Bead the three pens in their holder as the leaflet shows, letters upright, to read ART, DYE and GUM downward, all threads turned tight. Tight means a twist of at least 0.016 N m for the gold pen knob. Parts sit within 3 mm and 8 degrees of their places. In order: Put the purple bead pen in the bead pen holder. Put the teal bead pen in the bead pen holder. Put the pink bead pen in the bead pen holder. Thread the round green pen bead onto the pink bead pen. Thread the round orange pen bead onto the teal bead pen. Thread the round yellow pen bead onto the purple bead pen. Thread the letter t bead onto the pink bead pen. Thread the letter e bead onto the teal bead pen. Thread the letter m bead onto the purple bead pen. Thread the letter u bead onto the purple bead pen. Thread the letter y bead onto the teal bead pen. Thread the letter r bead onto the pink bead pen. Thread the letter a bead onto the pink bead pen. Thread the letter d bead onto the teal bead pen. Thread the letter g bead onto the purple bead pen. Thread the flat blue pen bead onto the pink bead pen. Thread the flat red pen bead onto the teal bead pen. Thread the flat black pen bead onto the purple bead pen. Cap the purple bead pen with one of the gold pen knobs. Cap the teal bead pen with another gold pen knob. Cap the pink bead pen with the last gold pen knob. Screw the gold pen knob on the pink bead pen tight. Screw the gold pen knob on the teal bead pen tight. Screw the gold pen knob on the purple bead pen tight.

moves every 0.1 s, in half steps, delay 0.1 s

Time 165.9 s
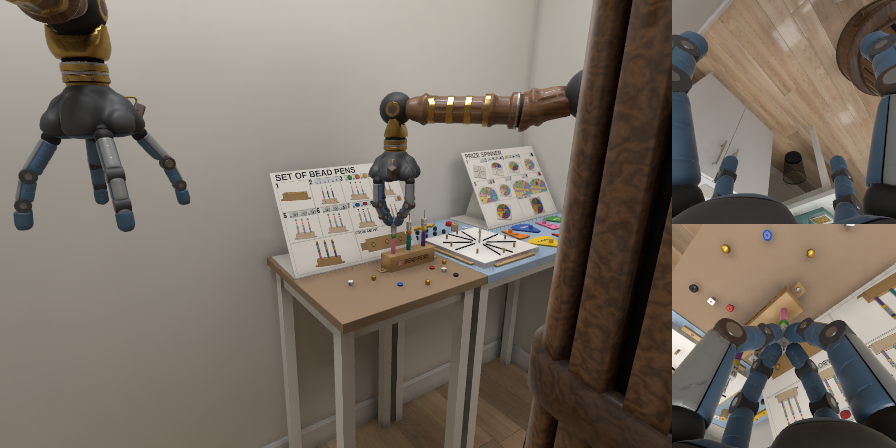C517 R539572497500600500446500584014t500483679i516500679m500517679r483500679e634497453 L411536398500600500579500561195t500610679i610500679m500390679r390500679e439456298

hold
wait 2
R502468500t500498500i502500500m500502500r498500500
R499440496500498500500
R484444483500488500500m500502500
R468468469500476500500
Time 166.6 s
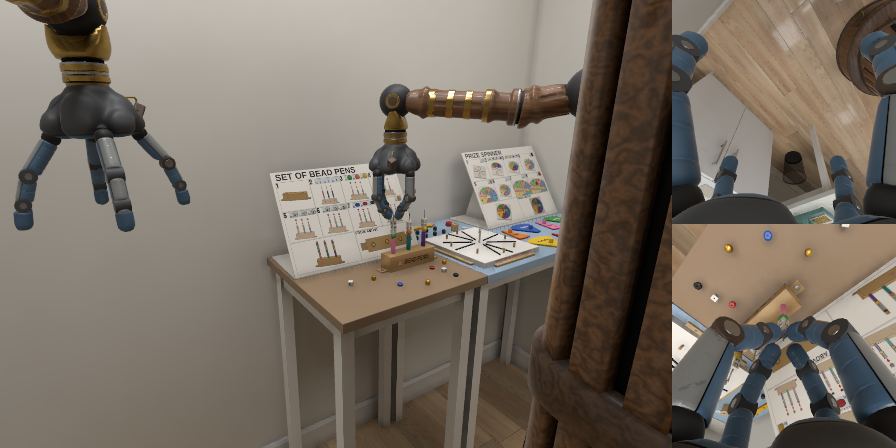C517 R538566497500600500446500584018t500481679i519500679m500519679r481500679e634496454 L411536398500600500579500561195t500610679i610500679m500390679r390500679e439456298

R453502460500468500500
R447532453500464500500e462488520
R444546450500462500500e457488519
R445546452500462500500e454488513
R446546449500462502500e450490508
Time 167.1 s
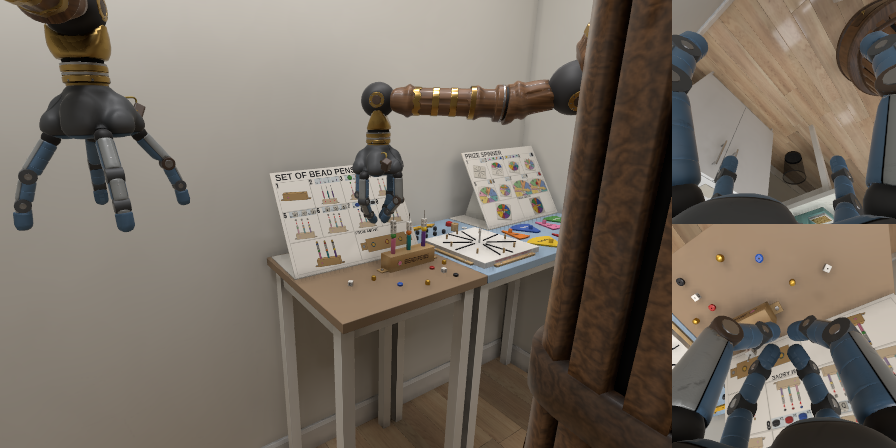C517 R525568486500600500423500564020t500480679i519500679m500520679r480500679e626493459 L411536398500600500579500561195t500610679i610500679m500390679r390500679e439457298

R447546451500464502500e448490505
R449552453500464502500e443490502
R452558456500466502500e442490498
R468558471500478502500e455494494
R486552487501490504500
